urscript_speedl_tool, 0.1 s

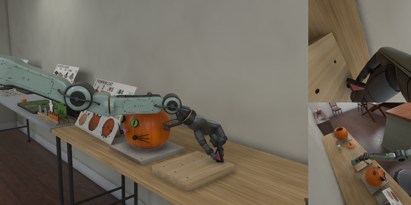R 245 430 1122, 41 78 -48, 76 0 64, 10, tips 19 35 149, 21 77 151, 8 53 90, -13 49 79. Base. Camera 1244, 0 20 98, 100 -1 0

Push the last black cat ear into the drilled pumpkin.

speedl(in_tool([0.000, 0.000, 0.000, 0.00, 0.00, 0.00]), a=5)
rq_move(247)
set_thumb([0.000, 0.025, 0.000])
set_index([0.005, -0.035, 0.000])
set_middle([0.000, 0.000, 0.000])
set_ring([0.000, 0.000, 0.000])
set_base([0.000, 0.000, 0.00])
